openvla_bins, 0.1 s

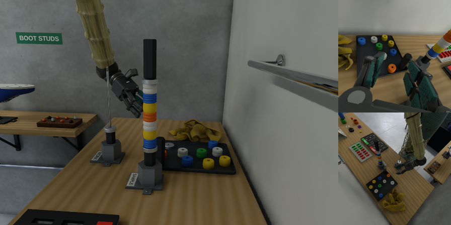R -92 -15 872, 67 69 -29, -56 21 -80, 55. Base. Camera 404, 2 -96 -28

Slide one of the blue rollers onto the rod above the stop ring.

144 133 121 127 132 129 125 128 128 128
